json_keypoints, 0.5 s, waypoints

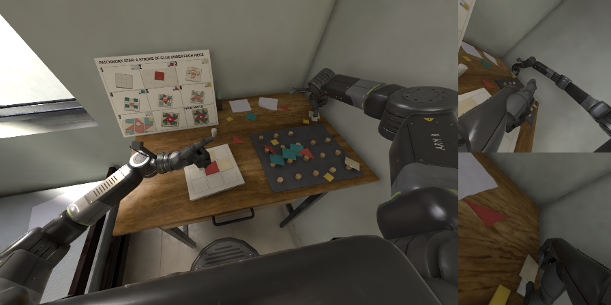R 606 -539 995, -21 -29 -93, 88 -47 -5, 34, tips 15 13 110, 15 81 111, 7 43 74, -10 40 66, -22 39 60. L 316 -12 1097, -70 -72 2, -71 69 -12, 0, tips 54 -100 78, 23 -47 56, 6 -37 55, -12 -35 50, -28 -39 63. Base. Head -10 52. Camera 67 -15 1473, 60 -11 -79, -17 -98 0
{"right": {"points": [631.2, -504.0, 1107.1, 582.5, -526.6, 996.4, 630.3, -551.8, 993.7], "thumb": [15.0, 13.0, 110.2], "index": [15.3, 80.8, 111.0], "middle": [6.5, 43.3, 74.5], "ring": [-9.9, 40.1, 66.0], "little": [-21.6, 38.8, 59.6]}, "left": {"points": [399.1, 74.4, 1094.8, 308.5, -4.9, 1095.9, 322.7, -18.7, 1098.2], "thumb": [54.3, -99.8, 77.7], "index": [22.8, -46.7, 56.4], "middle": [5.8, -37.4, 54.6], "ring": [-11.5, -35.3, 50.5], "little": [-27.7, -38.9, 62.6]}, "base": [0.0, 0.0, 0.000], "head": [-0.176, 0.908]}

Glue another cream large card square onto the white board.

{"right": {"points": [628.6, -508.4, 1093.5, 580.0, -530.9, 982.7, 627.8, -556.2, 980.1], "thumb": [15.0, 13.3, 109.8], "index": [14.9, 80.4, 110.9], "middle": [6.6, 43.3, 74.6], "ring": [-9.9, 40.1, 66.2], "little": [-21.3, 38.9, 59.2]}, "left": {"points": [399.0, 74.6, 1094.2, 308.3, -4.6, 1095.2, 322.6, -18.4, 1097.6], "thumb": [54.3, -99.8, 77.8], "index": [22.9, -48.6, 55.2], "middle": [5.5, -41.5, 54.5], "ring": [-11.8, -36.7, 48.4], "little": [-27.9, -39.8, 60.6]}, "base": [-0.1, 0.0, 0.000], "head": [-0.174, 0.905]}
